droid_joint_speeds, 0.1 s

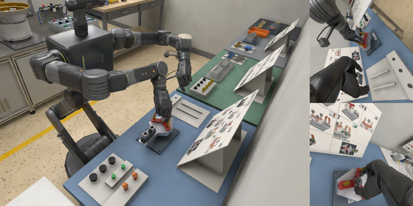R joints 103 2 -99 85 67 -99 117, 512 30 965, 0 0 -100, 81 -59 0, 20, tips 16 23 124, 15 71 125, 7 44 64, -10 42 57, -22 41 52. L joints 74 68 -59 111 92 -61 -43, 489 263 1005, 41 11 -91, -26 97 0, 29, tips 15 -16 125, 15 -77 125, 7 -43 74, -10 -40 66, -22 -39 59. Torso joints 270. Base. Camera 847 -593 1613, -42 66 -63, 81 58 7

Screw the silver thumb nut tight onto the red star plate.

[0.02, 0.63, -0.05, 0.65, -0.32, 1.22, -1.53, 0.78, 0.000, 0.000, 0.000, 0.000, 0.000, 0.000, 0.000, 0.003, 0.012, 0.000, -0.005, 0.021, 0.000, -0.001, 0.019, -0.03, 0.00, -0.01, 0.00, -0.01, 0.03, -0.01, 0.69, 0.000, 0.000, 0.000, 0.000, 0.000, 0.000, 0.000, 0.000, 0.000, 0.000, 0.000, 0.000, 0.000, 0.000, 0.000, 0.010, 0.000, 0.000, 0.00]
